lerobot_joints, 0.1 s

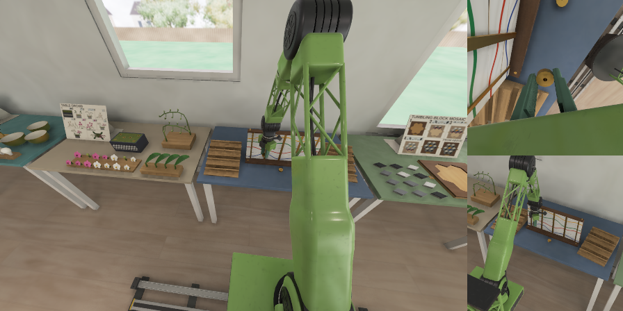R joints -7 40 117 0 22 -120, 755 89 889, 0 0 -100, -80 -60 0, 28. Torso joints 663. Base. Camera 21 204 1588, 71 8 -70, 11 -99 0
{"j1.pos": -7.2, "j2.pos": 40.4, "j3.pos": 117.2, "j4.pos": 0.3, "j5.pos": 22.3, "j6.pos": -120.2, "grip.pos": 27, "t1.pos": 662.8, "forward.pos": 0.0, "left.pos": 0.0, "turn_left.pos": 0.0}

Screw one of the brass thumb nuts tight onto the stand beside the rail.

{"j1.pos": -8.1, "j2.pos": 37.2, "j3.pos": 114.1, "j4.pos": 0.2, "j5.pos": 28.6, "j6.pos": -126.5, "grip.pos": 19, "t1.pos": 662.8, "forward.pos": 0.0, "left.pos": 0.2, "turn_left.pos": 0.0}
